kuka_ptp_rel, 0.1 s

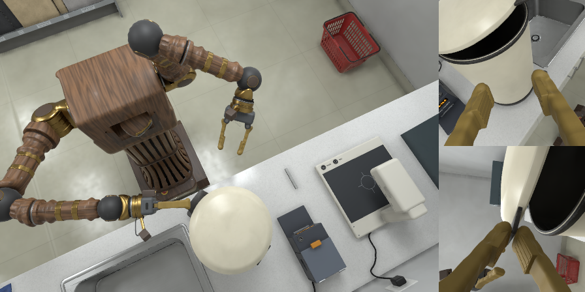R joints 116 33 78 104 118 2 90, 514 71 1320, 36 93 -9, -16 -4 -99, 4. L joints 172 -19 -45 122 77 -81 69, 414 265 1322, 61 -54 -58, -66 -75 1, 45. Torso joints 462. Camera 641 109 2177, -27 14 -95, 43 90 1

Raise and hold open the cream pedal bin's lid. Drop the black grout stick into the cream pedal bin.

R: PTP_REL {A1 0.07, A2 -0.17, A3 -2.18, A4 0.98, A5 0.82, A6 -3.52, A7 -2.49}
R: GRIP(0.0)
L: PTP_REL {A1 -0.05, A2 0.01, A3 -0.03, A4 -0.08, A5 -0.10, A6 -0.07, A7 -0.04}
